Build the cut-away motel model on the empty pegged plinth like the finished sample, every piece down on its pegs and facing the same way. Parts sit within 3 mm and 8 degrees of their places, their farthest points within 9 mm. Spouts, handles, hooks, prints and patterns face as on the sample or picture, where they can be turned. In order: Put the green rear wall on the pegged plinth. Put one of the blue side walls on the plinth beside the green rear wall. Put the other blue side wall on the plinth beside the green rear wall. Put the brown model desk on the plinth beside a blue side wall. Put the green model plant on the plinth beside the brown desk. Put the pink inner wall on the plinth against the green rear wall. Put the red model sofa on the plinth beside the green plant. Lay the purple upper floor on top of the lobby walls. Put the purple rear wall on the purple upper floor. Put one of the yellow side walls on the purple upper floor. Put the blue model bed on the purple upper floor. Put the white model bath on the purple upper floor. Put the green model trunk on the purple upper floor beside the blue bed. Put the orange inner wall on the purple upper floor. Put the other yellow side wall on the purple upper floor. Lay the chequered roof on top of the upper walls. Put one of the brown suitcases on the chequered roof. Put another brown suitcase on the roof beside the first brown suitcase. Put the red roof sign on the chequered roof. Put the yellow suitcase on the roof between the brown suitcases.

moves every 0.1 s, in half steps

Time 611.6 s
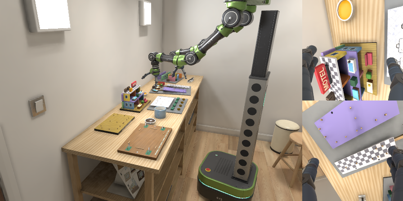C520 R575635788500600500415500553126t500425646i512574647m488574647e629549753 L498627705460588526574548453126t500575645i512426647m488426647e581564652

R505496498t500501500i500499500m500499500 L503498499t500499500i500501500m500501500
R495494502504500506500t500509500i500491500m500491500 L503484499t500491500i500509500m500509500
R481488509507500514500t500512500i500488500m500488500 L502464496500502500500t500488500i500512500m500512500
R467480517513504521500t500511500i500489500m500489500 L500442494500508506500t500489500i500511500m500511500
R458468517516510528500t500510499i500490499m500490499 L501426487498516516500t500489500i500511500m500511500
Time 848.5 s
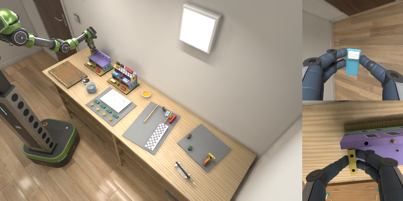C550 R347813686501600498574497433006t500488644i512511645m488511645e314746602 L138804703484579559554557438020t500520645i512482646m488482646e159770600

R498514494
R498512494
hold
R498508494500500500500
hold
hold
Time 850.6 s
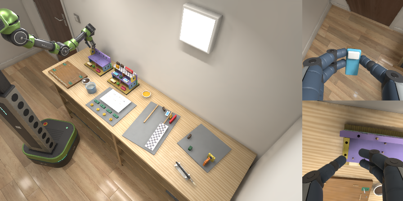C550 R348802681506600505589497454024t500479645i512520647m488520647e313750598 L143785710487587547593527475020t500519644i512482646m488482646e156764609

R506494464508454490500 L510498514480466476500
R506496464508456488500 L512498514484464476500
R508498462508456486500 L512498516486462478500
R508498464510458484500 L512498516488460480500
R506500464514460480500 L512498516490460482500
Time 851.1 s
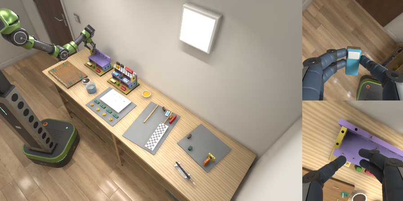C550 R350802674513598515598489484024t500479645i512520647m488520647e312755592 L146785714491594534600510500020t500519644i512482646m488482646e154760615

R504500468516462478500 L512498514490458482500
R504500468518464474500 L512498514492458482500
R504500470518466472500 L512496516490458484500
R504500470518468472500 L512498516490458486500
R504500470516468472500 L512498516490458486500
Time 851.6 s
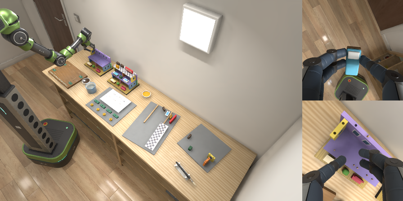C550 R351802668525591533595471507024t500479645i512520647m488520647e306763583 L148785717493597524595499530020t500519644i512482646m488482646e155759618

R504500468514466470500 L512498516490458486500
R504500466510466470500 L512498516490458488500
R504500464508466468500 L512496516490456488500
R506500466504466468500 L512498514490456490500
R506500466502464468500 L514498516490456490500
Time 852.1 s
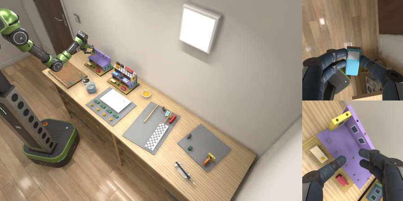C550 R353802662535581546582450527024t500479645i512520647m488520647e300769573 L151785720496599514581495559020t500519644i512482646m488482646e156757621

R506500466500464468500 L514498516488458492500
R506500464496464470500 L514498516488456492500
R506502462494466470500 L512498516488456492500
R508504462490464470500 L512498514490458494500
R506510462486464472500 L510498512490462496500
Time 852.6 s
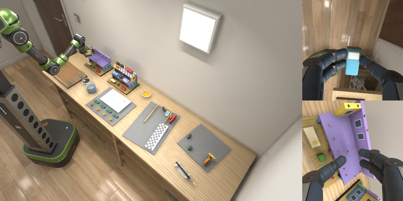C550 R354802655539575554559435548024t500479645i512520647m488520647e295772566 L154785724499600504558497581020t500519644i512482646m488482646e158754625

R508518464482464474500 L508496510492470498500
R506528464480466478500 L508498506494478498500
R506542468476468484500 L506498504496488498500
R506554472474474492500
R504558482476482498500 L500498498500498500500
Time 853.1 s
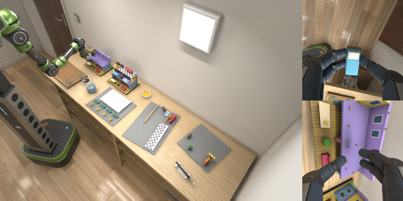C550 R356810648536579550537439570024t500479645i512520647m488520647e292774564 L155785726500600500547500588020t500519644i512482646m488482646e159752627

R502554490482490502500
R500536494488494504500
R500518496
hold
hold
hold
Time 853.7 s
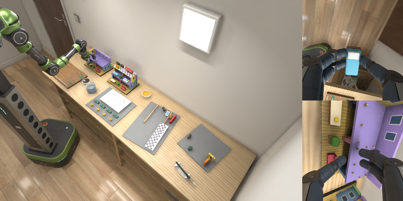C550 R356817647533583546535445575024t500479645i512520647m488520647e294773565 L155785725500600501547500588020t500519644i512482646m488482646e159752627

hold
hold
hold
hold
L498498496
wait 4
B500498498
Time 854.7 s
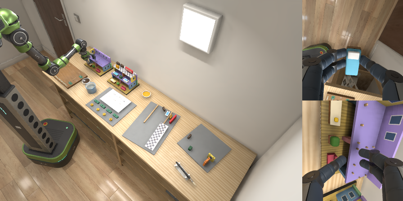C550 R356816647533583546535445575024t500479645i512520647m488520647e294773565 L155785725500600501547500588020t500519644i512482646m488482646e159752627

B500495492
L502498498 B500489482
B500483472
B500477463
B500472454
